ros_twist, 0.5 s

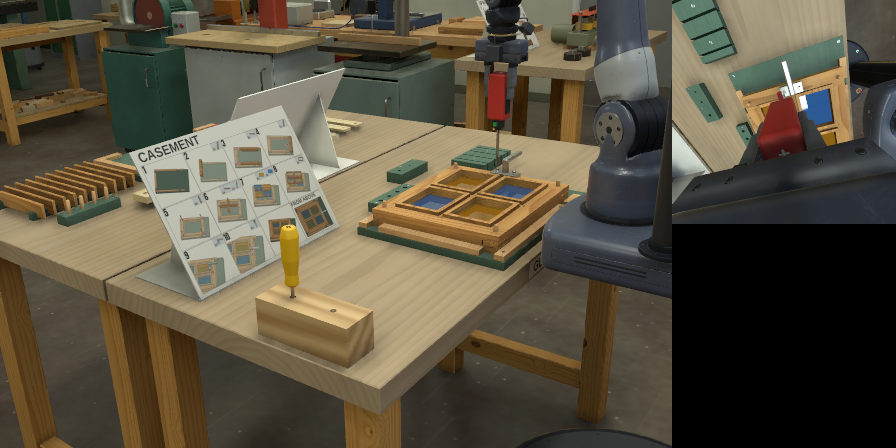R 417 -179 258, 0 1 -100, -100 0 0, 42. Base. Camera -336 1410 642, 57 -73 -38, -80 -60 -4

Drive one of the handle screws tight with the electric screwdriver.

twist: {linear: {x: 0.002, y: 0.001, z: 0.000}, angular: {x: -0.01, y: -0.01, z: 0.00}}
gripper: {position: 0.032}
cmd_vel: {linear: {x: 0.000, y: 0.000}, angular: {z: 0.000}}
